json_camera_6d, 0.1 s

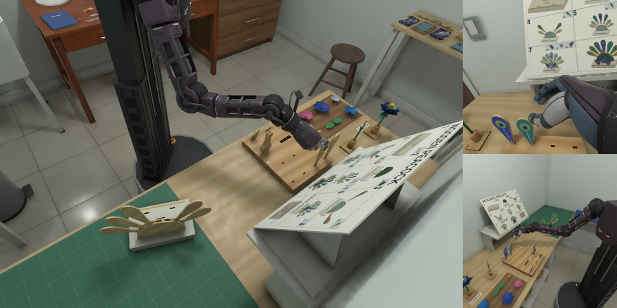R 289 -45 867, 68 22 70, 42 67 -62, 24, tips 12 21 104, 20 57 105, 6 58 105, -8 33 56, -18 33 50. Base. Camera 791, 8 -62 -78
{"arm": {"position": [0.289, -0.045, 0.867], "rotation": [0.607, -0.710, -0.357, 0.419, 0.667, -0.616], "gripper": 0.024, "thumb": [0.012, 0.021, 0.104], "index": [0.020, 0.057, 0.105], "middle": [0.006, 0.058, 0.105], "ring": [-0.008, 0.033, 0.056], "little": [-0.018, 0.033, 0.050]}, "base": [0.000, 0.000, 0.000]}

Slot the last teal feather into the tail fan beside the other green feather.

{"arm": {"position": [0.313, -0.036, 0.904], "rotation": [0.595, -0.720, -0.356, 0.442, 0.664, -0.604], "gripper": 0.024, "thumb": [0.012, 0.021, 0.104], "index": [0.020, 0.058, 0.105], "middle": [0.006, 0.058, 0.105], "ring": [-0.008, 0.033, 0.056], "little": [-0.017, 0.032, 0.050]}, "base": [0.000, 0.000, 0.000]}
